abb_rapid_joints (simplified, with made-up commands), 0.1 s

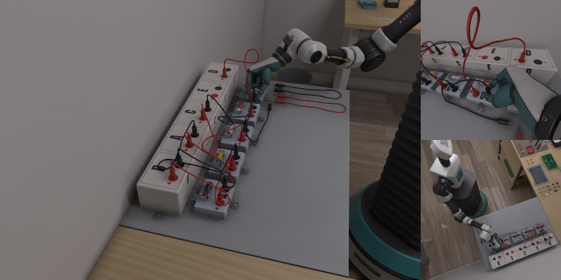R joints 26 24 89 16 -60 66, 632 -384 891, 51 43 -75, 63 -78 -2, 1, tips 16 36 124, 16 58 126, 6 45 63, -10 42 56, -22 41 51. Torso joints 314. Base. Camera 1333 447 1576, -42 -66 -63, -84 55 -2
MoveAbsJ [26.0,23.9,89.3,15.5,-60.2,66.2], v10, fine, tool0;
g_MoveTo 0.7;
Set_thumb [15.7,35.7,123.9];
Set_index [15.8,57.8,125.8];
Set_middle [6.3,45.1,62.6];
Set_ring [-10.0,42.1,55.9];
Set_little [-21.8,41.4,50.7];
Set_torso [314.2];
Set_base [0.0,0.0,0.0];

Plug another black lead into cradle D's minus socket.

MoveAbsJ [25.5,23.7,89.0,15.0,-59.0,66.1], v20, fine, tool0;
g_MoveTo 0.0;
Set_thumb [17.3,52.5,117.9];
Set_index [19.1,40.3,118.8];
Set_middle [6.2,45.2,63.1];
Set_ring [-10.5,41.7,56.4];
Set_little [-21.4,41.5,50.6];
Set_base [-0.1,-0.1,0.0];
